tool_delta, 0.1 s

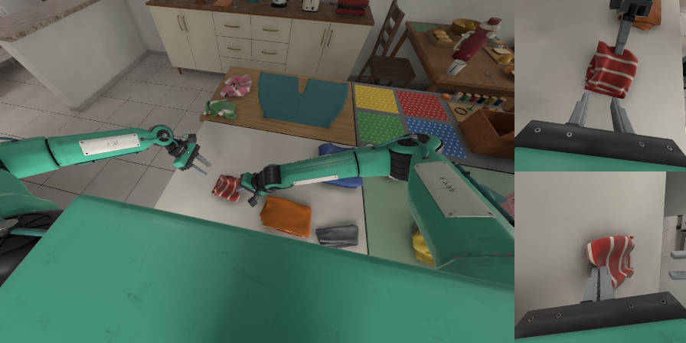R -75 671 323, -63 76 14, -75 -65 16, 2. L -216 608 389, 56 82 -13, -21 0 -98, 36. Base. Head 12 58. Camera 1502, 0 85 53, 100 0 0

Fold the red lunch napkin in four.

R500500500500500500498 L499502492500500500500 B500500500
